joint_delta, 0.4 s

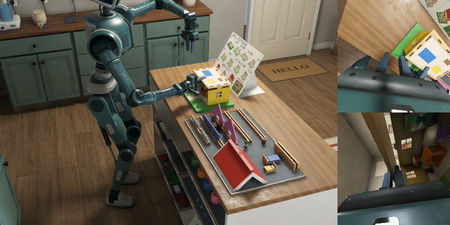R joints 31 21 -59 79 58 9 -110, 577 19 137, 73 68 0, 0 0 -100, 8. L joints 101 43 -104 96 -82 83 98, 490 209 246, 0 0 -100, 73 -68 1, 28. Torso joints 469. Base. Camera 526 -2045 1213, -7 84 -54, 100 7 -2

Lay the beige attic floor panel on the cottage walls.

R522503452467509543517492 B500500500
